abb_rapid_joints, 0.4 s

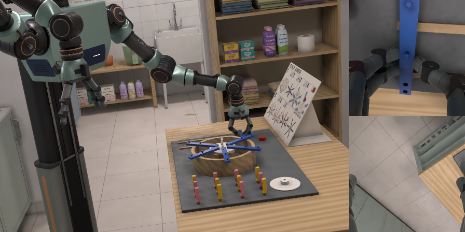R joints -17 143 117 -46 52 110, 430 -358 432, 0 0 -100, 0 100 0, 126, tips 0 -75 146, 12 74 147, -12 74 147. L joints 16 33 56 26 -75 18, 457 554 31, 0 12 -99, -82 -57 -7, 12, tips 0 15 144, 12 -14 146, -12 -14 146. Torso joints 937. Base. Camera 1360 -1276 789, -54 79 -30, 84 53 -12
T_ROB_R: MoveAbsJ [-16.8,143.0,117.3,-46.4,52.5,110.3], vmax, fine, tool0;
T_ROB_R: g_MoveTo 126.1;
T_ROB_R: Set_thumb [0.0,-74.9,145.6];
T_ROB_R: Set_index [11.5,73.6,146.7];
T_ROB_R: Set_middle [-11.5,73.6,146.7];
T_ROB_L: MoveAbsJ [16.3,33.4,55.8,25.9,-75.3,18.5], vmax, fine, tool0;
T_ROB_L: g_MoveTo 11.6;
T_ROB_L: Set_thumb [0.0,14.6,143.9];
T_ROB_L: Set_index [11.5,-14.2,146.3];
T_ROB_L: Set_middle [-11.5,-14.2,145.9];
Set_torso [937.1];
Set_base [0.0,0.0,0.0];

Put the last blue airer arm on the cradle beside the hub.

T_ROB_R: MoveAbsJ [-16.8,142.9,117.4,-46.5,52.5,110.3], vmax, fine, tool0;
T_ROB_L: MoveAbsJ [13.5,36.1,64.9,29.3,-81.4,9.4], vmax, fine, tool0;
T_ROB_L: g_MoveTo 0.0;
T_ROB_L: Set_thumb [0.0,-11.3,129.4];
T_ROB_L: Set_index [11.5,8.1,135.5];
T_ROB_L: Set_middle [-11.5,8.1,135.2];
Set_base [-0.2,0.0,0.0];
